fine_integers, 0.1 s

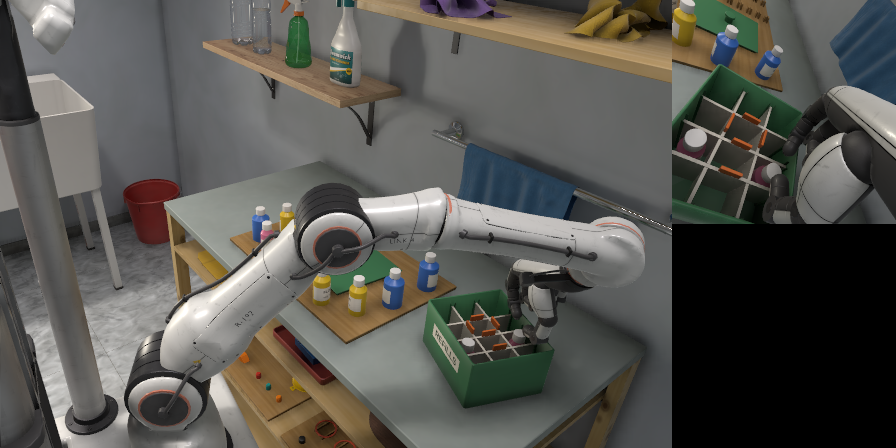R 690 -122 109, 1 1 -100, 36 93 1, 15, tips 24 40 155, 25 91 157, 9 63 92, -14 59 82, -32 59 74. Base. Camera -40 -658 787, 44 75 -50, 88 -48 4
68967,-12164,10904,5798,30839,209,1536,2422,4025,15487,2463,9116,15688,928,6268,9198,-1387,5866,8182,-3161,5901,7405,0,0,0

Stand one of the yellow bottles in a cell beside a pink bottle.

68146,-11006,13498,5800,30843,237,1906,2423,3781,15487,2448,9561,15689,928,6068,10198,-1396,5803,8816,-3061,5601,8105,9,-21,0
